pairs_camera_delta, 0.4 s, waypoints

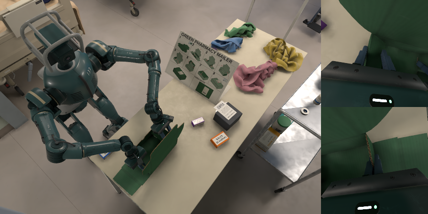R -89 326 1245, 38 72 58, -62 67 -41, 2. L 45 165 1294, 43 76 48, -62 64 -46, 40. Base. Camera 1248, 0 -53 -85

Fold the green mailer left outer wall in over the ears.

R: position x=+1 y=+7 z=+14 rotation rx=-0.4 ry=+0.9 rz=-0.7 grip=-2 | L: position x=+4 y=+8 z=+24 rotation rx=+2.5 ry=+1.4 rz=-0.3 grip=-16 | base forward=+0 left=+0 turn_left=+0.0
